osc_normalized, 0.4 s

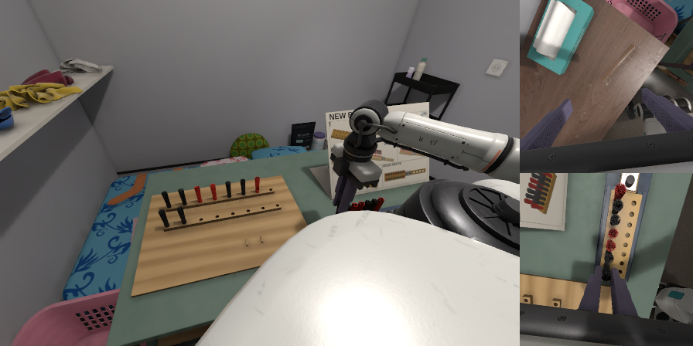R 175 -544 867, 0 0 -100, -76 65 0, 16. L 491 385 1043, 0 0 -100, 0 -100 0, 128. Base. Head -55 38. Camera 120 -71 1309, 45 -65 -62, -82 -57 0

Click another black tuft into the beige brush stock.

[-0.011, -0.013, -0.051, 0.000, 0.000, 0.000, 0.91, 0.000, 0.000, 0.000, 0.000, 0.000, 0.000, -1.00, 0.000, 0.000, 0.000, 0.000, 0.000]
